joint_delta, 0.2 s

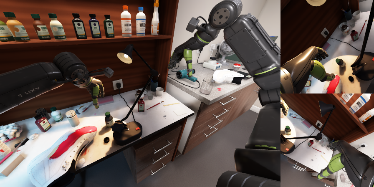R joints 127 76 -82 98 91 -98 22, 417 -418 361, 0 0 -100, 100 0 0, 96, tips 15 -12 123, 21 106 124, 4 106 125, -13 107 122, -28 104 102. L joints 105 10 -86 79 -103 73 -132, 549 -71 233, 0 1 -100, -91 42 0, 67, tips 15 -7 124, 21 -88 126, 4 -89 125, -12 -89 122, -27 -87 110. Torso joints 288. Camera 100 -46 528, 74 -41 -54, -48 -88 0

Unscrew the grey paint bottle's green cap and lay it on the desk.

L447479493440501434391501t500501500i500500499m500500500r500500500l499497498
